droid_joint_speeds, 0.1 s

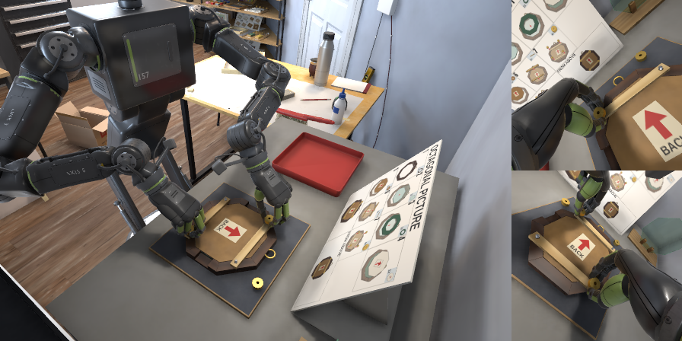R joints 33 52 -44 120 41 -69 34, 456 -201 54, 0 1 -100, 95 32 0, 16, tips 16 31 124, 24 61 125, 6 63 125, -10 42 56, -22 42 51. L joints 71 7 -85 75 35 -75 74, 578 -41 54, 0 -1 -100, -100 -1 0, 16, tips 15 -31 124, 23 -62 125, 6 -63 125, -10 -42 56, -22 -42 51. Torso joints 461. Base. Camera 876 -457 632, -50 59 -64, 75 67 4

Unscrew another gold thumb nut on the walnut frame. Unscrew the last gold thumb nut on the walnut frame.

[0.00, 0.00, 0.00, 0.00, 0.00, 0.00, 0.00, 0.99, -0.005, -0.035, 0.015, 0.000, 0.022, 0.015, 0.001, 0.019, 0.010, 0.000, 0.000, 0.000, 0.000, 0.000, 0.000, 0.00, 0.00, 0.00, 0.00, 0.00, 0.00, 0.00, 0.98, -0.010, 0.040, 0.016, 0.007, -0.019, 0.007, -0.001, -0.026, 0.005, 0.000, 0.000, 0.000, 0.000, 0.000, 0.000, 0.000, 0.000, 0.000, 0.00]
